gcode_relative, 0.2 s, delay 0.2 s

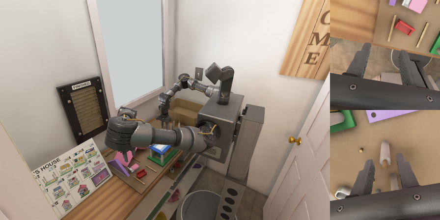R 519 -146 113, 0 0 -100, 99 -11 0, 36. L 448 369 242, 0 -1 -100, -11 -99 1, 46. Base. Camera -81 851 924, 45 -75 -48, -86 -51 -1

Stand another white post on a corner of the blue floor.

T1 G91 G1 X0.4 Y-0.3 Z-7.9
